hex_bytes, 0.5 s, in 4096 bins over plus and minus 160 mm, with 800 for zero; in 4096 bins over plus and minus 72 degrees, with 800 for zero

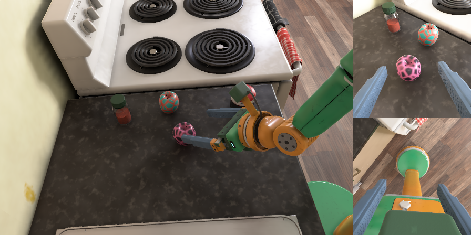R 418 256 580, 0 100 0, 78 0 63, 80. L 14 492 368, -63 56 53, 65 0 76, 80. Camera 580, -6 78 62, 100 8 0

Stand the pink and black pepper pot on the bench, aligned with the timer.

7FD8077FF8008008000007BF7D58BE800800800000
